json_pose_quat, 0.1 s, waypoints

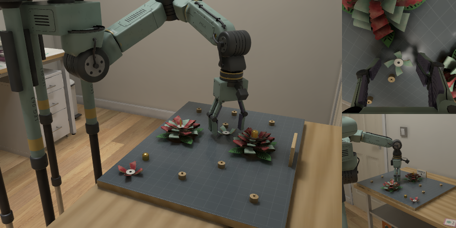R 670 68 47, -1 0 -100, -77 -64 0, 77. Base. Camera 874 -784 449, -38 84 -39, 91 41 0
{"arm": {"position": [0.670, 0.068, 0.047], "rotation": [0.001, 0.906, -0.424, -0.004], "gripper": 0.077}, "base": [0.000, 0.000, 0.000]}

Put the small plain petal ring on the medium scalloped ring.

{"arm": {"position": [0.670, 0.069, 0.044], "rotation": [0.002, 0.907, -0.420, -0.001]}}
